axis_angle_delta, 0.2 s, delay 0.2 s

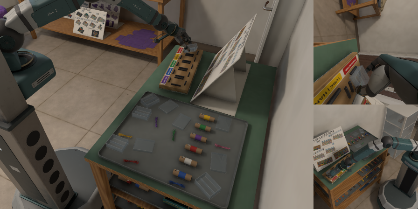R 675 -503 60, 5 -68 -73, 100 7 0, 28, tips 15 16 124, 15 75 125, 6 44 67. Base. Camera -452 -772 694, 68 28 -68, 38 -93 0

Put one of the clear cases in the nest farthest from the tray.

position: 0.1 -0.8 -1.0; rotation: -0.91 -0.40 0.00 0.6; gripper: 1.3; thumb: 0.0 0.5 0.0; index: 0.0 -0.5 -0.1; middle: 0.0 0.0 0.0
base: 0.0 0.0 0.0
